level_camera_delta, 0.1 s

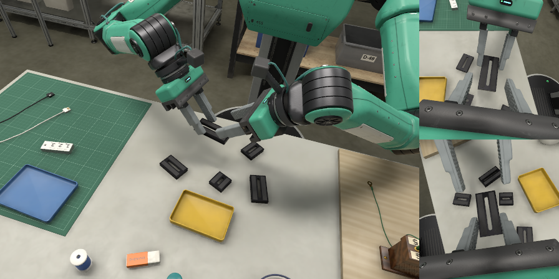R 21 450 446, 54 77 -34, -52 -1 -86, 37. L 72 414 414, -61 70 37, 51 0 86, 56. Camera 1364, 5 75 66, 100 -7 0

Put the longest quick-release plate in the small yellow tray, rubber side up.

R500500500500500500487 L492516506500500500500
